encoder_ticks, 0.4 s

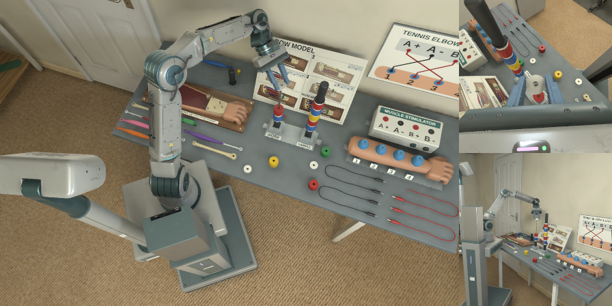R joints 24 32 -42 84 -23 81 -73, 246 -472 350, -68 -20 -71, -28 96 0, 33. Torso joints 506. Base. Camera -359 -167 1324, 39 -5 -92, -30 -95 -8
2321,2413,1574,3007,1781,2972,1217,33,506,0,0,2048

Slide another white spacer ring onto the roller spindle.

2312,2421,1559,3013,1792,2961,1215,0,506,0,0,2048
